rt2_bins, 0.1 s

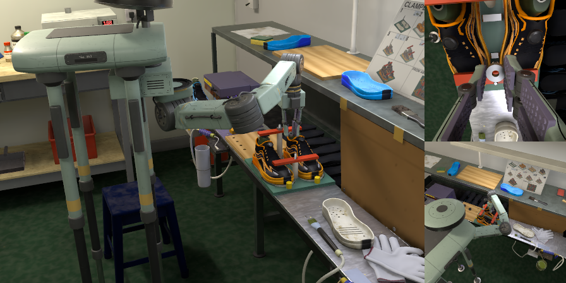R 634 -4 180, 0 1 -100, 99 10 0, 22. Base. Camera 209 -1671 859, 8 92 -38, 99 -10 -5

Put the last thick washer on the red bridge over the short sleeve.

0 129 117 119 127 128 132 219 128 128 128
